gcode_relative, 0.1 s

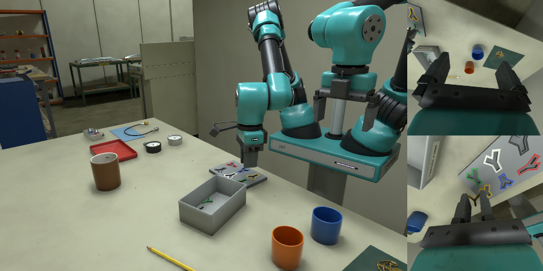R 635 8 79, 1 0 -100, -59 -81 0, 21. L 605 240 245, 0 0 -100, 0 100 0, 94. Camera 1231 455 435, -64 -68 -35, -72 69 -3

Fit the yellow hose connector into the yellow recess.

T1 G91 G1 X-9.3 Y-1.6 Z-0.5 A0.0 B-0.1 C8.2 S18.4
